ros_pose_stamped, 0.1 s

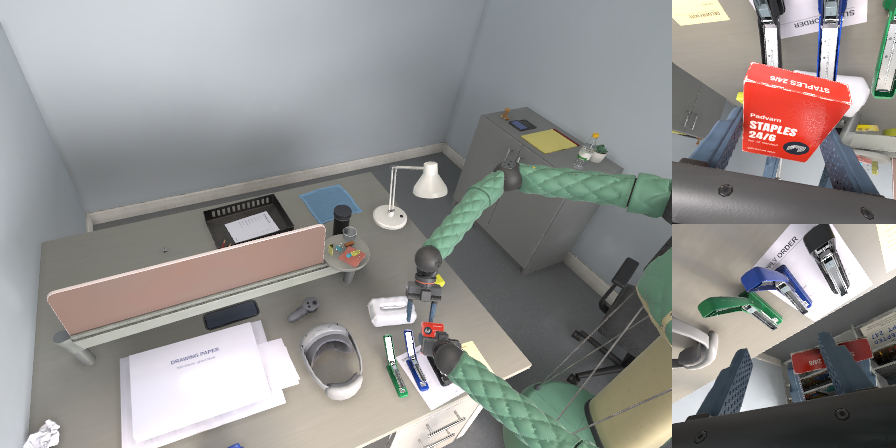R 864 -20 190, 1 54 -84, -100 3 1, 63. L 825 46 181, -1 -74 -67, 100 -1 0, 70. Base. Camera 1188 807 1345, -1 -74 -68, -100 -5 7
right_pose: {position: {x: 0.8642, y: -0.0203, z: 0.1898}, orientation: {x: -0.668, y: 0.690, z: 0.198, w: 0.197}}
right_gripper: {position: 0.0634}
left_pose: {position: {x: 0.8251, y: 0.0460, z: 0.1815}, orientation: {x: 0.651, y: 0.642, z: -0.287, w: 0.285}}
left_gripper: {position: 0.0703}
base: {forward: 0.0000, left: 0.0000, turn_left: 0.000}

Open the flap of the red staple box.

right_pose: {position: {x: 0.8681, y: -0.0235, z: 0.1928}, orientation: {x: -0.675, y: 0.701, z: 0.160, w: 0.166}}
right_gripper: {position: 0.0618}
left_pose: {position: {x: 0.8218, y: 0.0439, z: 0.1814}, orientation: {x: 0.658, y: 0.634, z: -0.292, w: 0.282}}
left_gripper: {position: 0.0647}
